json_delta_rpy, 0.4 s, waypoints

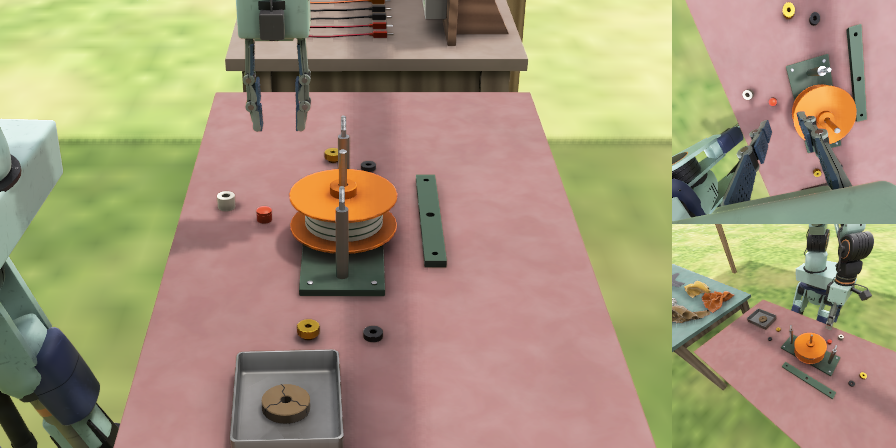R 374 297 180, 1 0 -100, 100 6 1, 48. Base. Camera 570 -1074 805, -7 86 -50, 100 8 -1

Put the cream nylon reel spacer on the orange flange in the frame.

{"arm": {"position": {"x": -75.5, "y": 36.0, "z": -56.9}, "rotation": {"roll": 0.0, "pitch": 0.3, "yaw": 0.0}}, "base": {"forward": -0.1, "left": -0.1, "turn_left": 0.0}}
